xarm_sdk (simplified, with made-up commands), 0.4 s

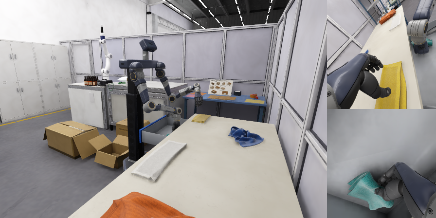R 400 -108 696, 9 -83 -55, 7 56 -83, 3, tips 16 31 126, 22 49 125, 5 49 126, -13 47 122, -28 49 109. L 507 219 934, 12 -24 -96, -42 87 -26, 61, tips 15 -9 124, 21 -84 125, 4 -84 125, -13 -85 122, -27 -87 109. Base. Camera 1049 -1475 1346, -47 85 -25, 88 48 1
right.set_servo_cartesian([400.0, -108.5, 696.3, -123.9, 6.2, -178.3])
right.set_gripper_position(31)
right.move_thumb(16.2, 30.6, 125.5)
right.move_index(21.9, 49.0, 125.2)
right.move_middle(4.8, 49.1, 125.6)
right.move_ring(-12.7, 47.1, 122.0)
right.move_little(-28.0, 48.9, 109.4)
left.set_servo_cartesian([507.2, 219.4, 933.6, -164.7, 0.2, -154.4])
left.set_gripper_position(536)
left.move_thumb(15.0, -8.7, 124.4)
left.move_index(20.9, -84.1, 125.0)
left.move_middle(3.9, -84.4, 125.2)
left.move_ring(-12.9, -84.7, 121.8)
left.move_little(-27.4, -87.0, 108.9)
base.move(0.0, 0.0, 0.0)

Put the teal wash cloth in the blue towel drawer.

right.set_servo_cartesian([399.5, -106.2, 696.8, -118.8, 6.0, -178.5])
right.set_gripper_position(0)
right.move_thumb(20.2, 73.1, 104.5)
right.move_index(17.9, 27.1, 113.6)
right.move_middle(5.0, 36.7, 119.1)
right.move_ring(-12.7, 46.9, 121.9)
left.set_servo_cartesian([507.3, 219.8, 933.5, -164.8, 0.2, -154.4])
left.set_gripper_position(535)
left.move_thumb(15.0, -8.8, 124.4)
left.move_index(20.9, -84.3, 125.0)
left.move_middle(3.9, -84.5, 125.2)
left.move_ring(-12.9, -84.8, 121.8)
